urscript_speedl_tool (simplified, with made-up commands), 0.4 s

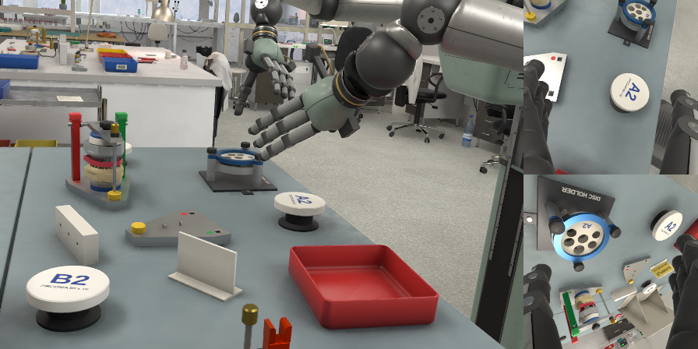R 14 198 1307, 1 84 -54, 66 -41 -62, 126, tips 0 -75 145, 23 74 147, 0 74 147, -23 74 147. L 76 189 932, -38 60 71, 82 -12 55, 126, tips 0 76 145, 23 -74 147, 0 -74 147, -23 -74 147. Base. Camera 1241, 2 27 96, 100 -8 0

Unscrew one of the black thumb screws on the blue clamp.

right: speedl(in_tool([-0.007, -0.011, 0.025, 0.48, 0.29, 0.54]), a=5)
right: rq_move(0)
right: set_thumb([0.000, 0.000, 0.000])
right: set_index([0.000, 0.000, 0.000])
right: set_middle([0.000, 0.000, 0.000])
right: set_ring([0.000, 0.000, 0.000])
left: speedl(in_tool([-0.001, 0.000, -0.001, 0.00, 0.00, 0.00]), a=5)
left: rq_move(0)
left: set_thumb([0.000, 0.000, 0.000])
left: set_index([0.000, 0.000, 0.000])
left: set_middle([0.000, 0.000, 0.000])
left: set_ring([0.000, 0.000, 0.000])
set_base([0.000, 0.000, 0.000])
